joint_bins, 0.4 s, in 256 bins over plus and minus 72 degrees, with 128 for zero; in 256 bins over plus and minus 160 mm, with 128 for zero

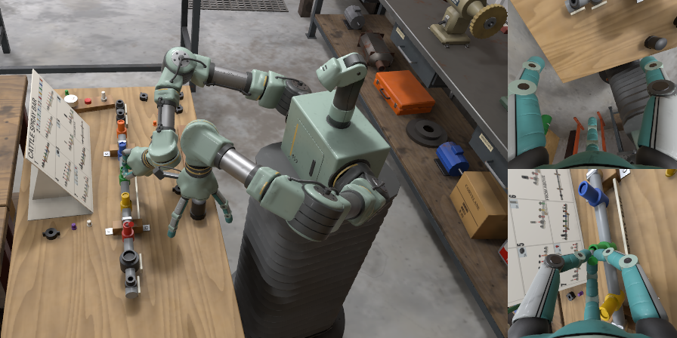R joints 106 26 -123 104 -151 116 100, 561 -275 1001, 33 -61 -72, -35 63 -70, 5, tips 0 -10 146, 9 5 146, -9 5 146. L joints 127 27 -105 91 -95 114 -67, 481 128 1213, 0 0 -100, 0 -100 0, 142, tips 0 82 147, 71 -41 147, -71 -41 147. Torso joints 398. Base. Camera 768 855 2154, -36 -61 -70, -91 39 13

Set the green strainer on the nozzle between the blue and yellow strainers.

127 137 139 123 141 120 118 0 128 128 128 128 128 128 128 128 128 128 128 128 128 128 128 128 255 128 128 128 128 128 128 128 128 128 128 128 128 128
